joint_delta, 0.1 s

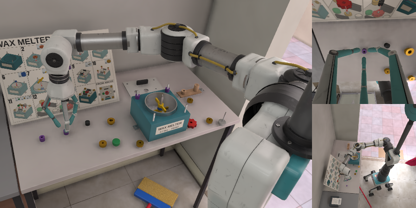R joints 87 12 -93 59 -94 83 9, 637 33 39, 0 0 -100, -79 -62 0, 29, tips 0 -21 200, 18 11 200, -18 10 199. Torso joints 316. Base. Camera 0 390 753, 45 -63 -64, -74 -66 13

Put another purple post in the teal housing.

R487498495497493487500501t500500500i500500500m500500500 B500500500
